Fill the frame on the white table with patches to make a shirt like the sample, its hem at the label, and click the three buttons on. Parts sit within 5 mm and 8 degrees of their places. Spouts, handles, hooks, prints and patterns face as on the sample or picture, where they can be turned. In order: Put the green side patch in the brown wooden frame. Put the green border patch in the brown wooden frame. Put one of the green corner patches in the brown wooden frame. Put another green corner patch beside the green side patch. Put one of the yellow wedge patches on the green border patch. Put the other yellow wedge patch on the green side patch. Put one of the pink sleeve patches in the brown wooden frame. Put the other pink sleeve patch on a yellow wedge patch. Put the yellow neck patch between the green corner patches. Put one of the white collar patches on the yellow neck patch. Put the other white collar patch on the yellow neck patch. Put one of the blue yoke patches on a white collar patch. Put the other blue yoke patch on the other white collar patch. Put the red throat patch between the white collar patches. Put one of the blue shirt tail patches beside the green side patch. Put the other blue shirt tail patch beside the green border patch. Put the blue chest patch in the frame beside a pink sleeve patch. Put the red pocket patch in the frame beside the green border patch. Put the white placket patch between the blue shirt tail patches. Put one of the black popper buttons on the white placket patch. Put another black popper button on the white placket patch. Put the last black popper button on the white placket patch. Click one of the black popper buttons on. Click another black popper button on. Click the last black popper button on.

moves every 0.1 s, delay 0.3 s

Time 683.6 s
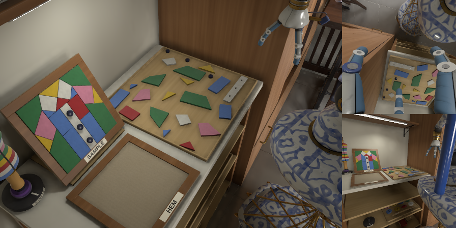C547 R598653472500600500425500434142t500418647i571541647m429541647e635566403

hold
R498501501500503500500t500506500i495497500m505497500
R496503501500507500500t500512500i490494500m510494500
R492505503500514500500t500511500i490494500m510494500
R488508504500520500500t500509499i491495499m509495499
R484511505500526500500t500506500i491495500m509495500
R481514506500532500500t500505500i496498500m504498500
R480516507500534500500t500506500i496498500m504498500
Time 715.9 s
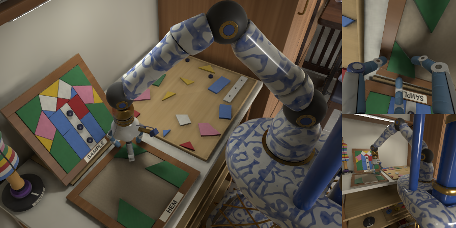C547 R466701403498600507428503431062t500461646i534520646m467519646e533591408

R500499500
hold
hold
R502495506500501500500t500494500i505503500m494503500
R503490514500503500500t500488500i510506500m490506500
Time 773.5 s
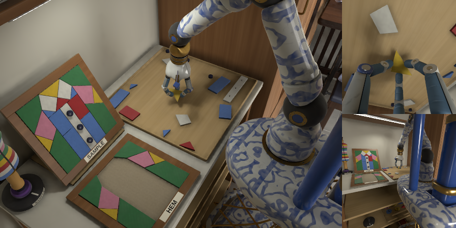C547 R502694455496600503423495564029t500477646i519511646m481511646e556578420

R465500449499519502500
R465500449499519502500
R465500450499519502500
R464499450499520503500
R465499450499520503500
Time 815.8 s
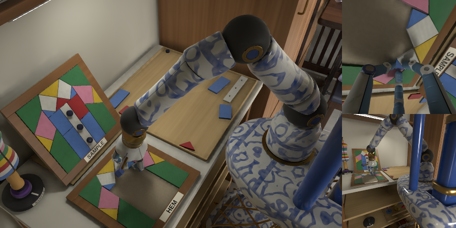C547 R467702389483597518435475572017t500483646i514508646m486508646e539587383

R502494498497500497500
R501493499494500495500t500499500i501501500m499501500
R500493501492500493500t500498500i502501500
Rt500498501m498501501
R500499500i501501501
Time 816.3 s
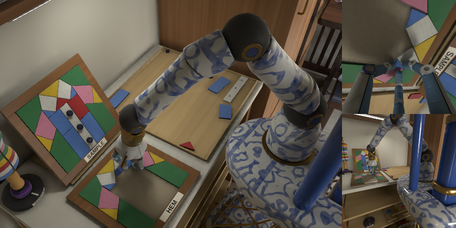C547 R468701388486598515434479573017t500483646i515508646m486508646e538586387

hold
Rm499501500
R501499501t500497500i502501500m498502500
R505494504500497500500t500492500i507504500m493505500
R511489509500492501500t500487500i512507500m488507500
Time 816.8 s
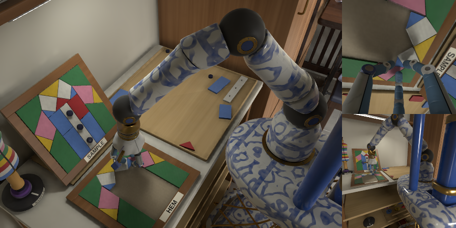C547 R468699388491599510434487574022t500481647i517510647m484509647e538587389

R522489517500483502500t500484500i515509500m485508500
R532491525500476502500t500487500m488507500
R539495531501471503500m493504500
R541499532502469504500t500497500
R538502529502471504500
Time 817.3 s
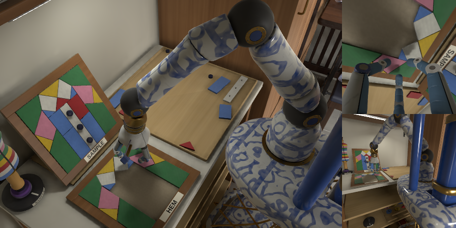C547 R475695394487599508421485560051t500466647i529517647m471517647e547579396

R531505524502476503500
R521508517502484502500
R513508510501490501500
R506505505501495500500
hold
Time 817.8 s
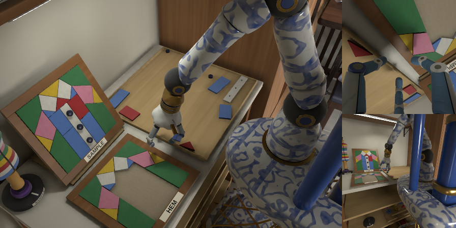C547 R494696409477597502404477513061t500461647i533519647m467519647e561572406

R500500500
hold
R500501500
R501506500
R501511500
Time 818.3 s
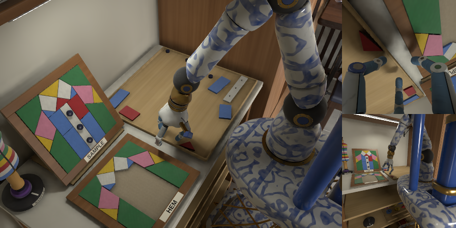C547 R496698411476597501403476507061t500461647i533519647m467519647e561573407

R500510500
R501505499
R507502496
R512500494
R514499493
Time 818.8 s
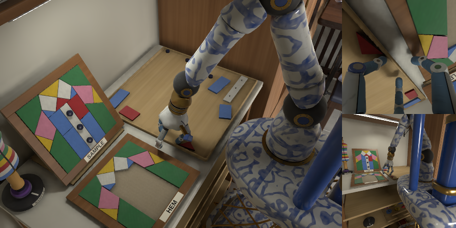C547 R497702411476597501403476507061t500461647i533519647m467519647e558574407

R514500492
R513500492499500500500
R513500493
R514500493
R513500493
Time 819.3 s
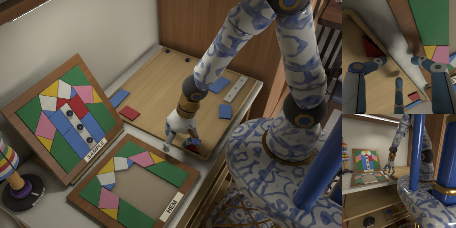C547 R504702407476597501403476507061t500461647i533519647m467519647e562572405

R508499496
hold
R499496501
R497492501
R498489500
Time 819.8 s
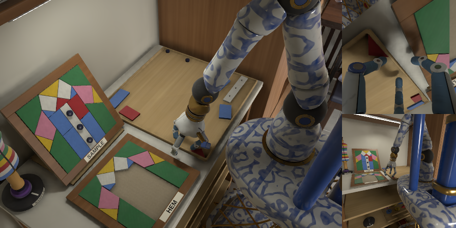C547 R509702405476597501403476507061t500461647i533519647m467519647e565571403

R500489500
R500493500
hold
hold
hold
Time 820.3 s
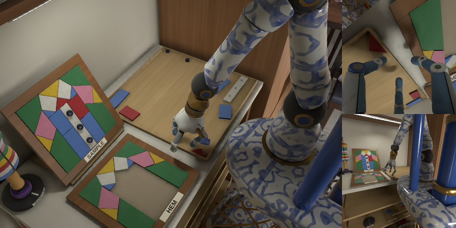C547 R508697405476597501403476507061t500461647i533519647m467519647e570569403

R505496499499500497500
R510492496496500494500
R516493492492499489500
R521496489489498484500
R523500487489498483500
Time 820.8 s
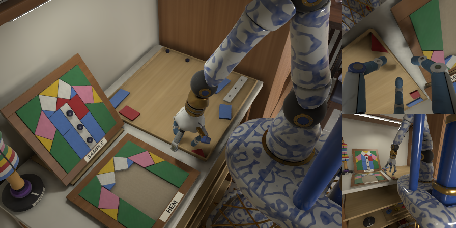C547 R510695404480598498402481508061t500461647i533519647m467519647e572569403

R521504488490499484500
R515508492492499488500
R509509496495500493500
R505506498498500497500
hold
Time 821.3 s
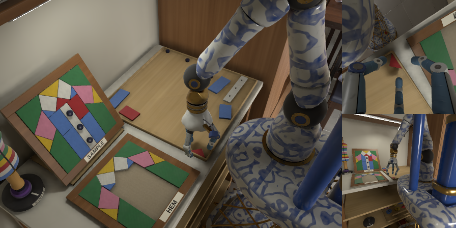C547 R522696398508598480401509506061t500461647i533519647m467519647e567570408

hold
hold
R500506500
R501512500
R501511500
R501505499
